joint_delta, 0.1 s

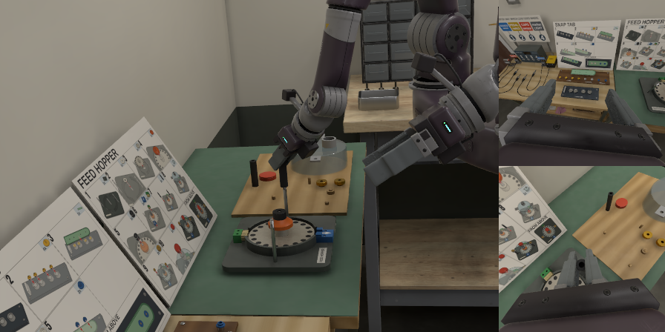R joints -17 6 69 88 -88 42 -24, 422 -234 162, 38 -59 -72, -84 -54 0, 17. L joints 52 -6 38 123 102 51 13, 399 349 338, 85 -15 -50, -29 -93 -23, 94. Torso joints 784. Base. Camera 699 1215 678, -13 -93 -33, -98 18 -10

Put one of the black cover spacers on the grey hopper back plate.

R501514513484486499517483 B500500500
